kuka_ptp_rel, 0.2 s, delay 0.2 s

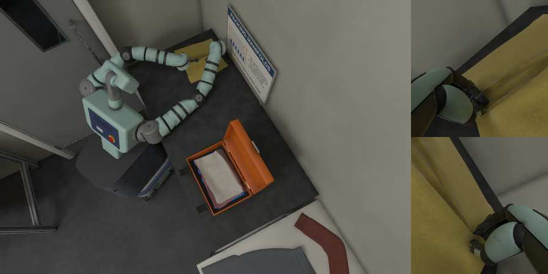R joints 108 41 -33 41 105 -93 -18, 799 -175 11, 17 -6 -98, 50 87 3, 1, tips 14 38 100, 17 50 103, 4 53 103. L joints 148 11 -110 56 -119 115 -88, 648 -76 13, 18 -5 -98, -49 -87 -5, 0, tips 8 -40 101, 17 -46 104, 3 -53 104. Torso joints 45. Base. Camera 18 -809 1319, 22 25 -94, 60 -80 -7

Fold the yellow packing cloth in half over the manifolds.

R: GRIP(10.8)
R: SET_thumb({thumb_x 0.0, thumb_y -4.6, thumb_z 1.6})
R: SET_index({index_x 0.1, index_y 2.3, index_z 1.1})
